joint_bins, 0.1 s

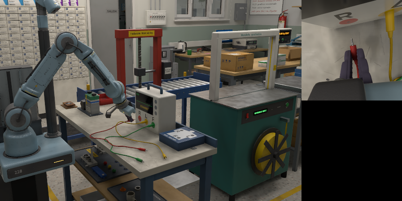R joints -79 31 -2 113 33 15 -52, 161 534 52, -1 44 -90, 100 1 -1, 10. Torso joints 507. Base. Camera 1550 -263 587, -80 54 -26, 56 83 0

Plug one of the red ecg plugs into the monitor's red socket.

126 129 126 126 127 130 129 0 128 128 128 128
